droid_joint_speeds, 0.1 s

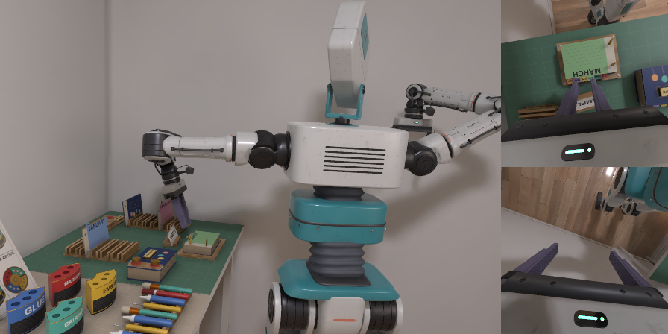R joints 8 119 22 122 -49 98 -141, 285 -335 375, 0 0 -100, 0 100 0, 128. L joints 29 89 -45 90 109 -79 73, 339 484 85, -8 -33 -94, -98 22 1, 31. Torso joints 400. Base. Camera -1027 360 561, 98 -8 -17, -7 -100 6

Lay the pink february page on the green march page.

[-0.01, 0.01, 0.00, -0.01, 0.00, -0.01, 0.00, 0.00, 0.20, -0.17, 0.15, 0.29, -0.95, -0.11, 0.55, 0.76, 0.000, 0.000, 0.000, 0.00]
